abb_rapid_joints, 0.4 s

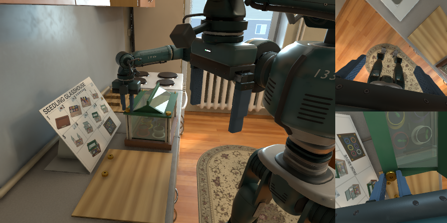R joints 93 80 -97 85 -89 86 129, 421 -528 194, 0 0 -100, -83 56 0, 24. L joints 126 21 -97 90 -57 96 -111, 413 53 430, 0 0 -100, 0 -100 0, 110. Torso joints 496. Base. Camera 645 347 596, -39 -82 -42, -91 42 2
T_ROB_R: MoveAbsJ [93.3,80.4,-97.2,84.8,-89.0,86.2,128.6], vmax, fine, tool0;
T_ROB_R: g_MoveTo 23.8;
T_ROB_L: MoveAbsJ [126.0,21.5,-96.9,90.4,-56.5,96.5,-111.1], vmax, fine, tool0;
T_ROB_L: g_MoveTo 110.0;
Set_torso [495.6];
Set_base [0.0,0.0,0.0];

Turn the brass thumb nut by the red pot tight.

T_ROB_R: MoveAbsJ [97.6,80.3,-102.2,84.8,-88.2,85.5,168.1], vmax, fine, tool0;
T_ROB_R: g_MoveTo 38.8;
T_ROB_L: MoveAbsJ [126.3,21.3,-97.1,90.1,-56.2,96.5,-111.3], vmax, fine, tool0;
Set_torso [494.1];
Set_base [-0.1,-0.1,0.0];
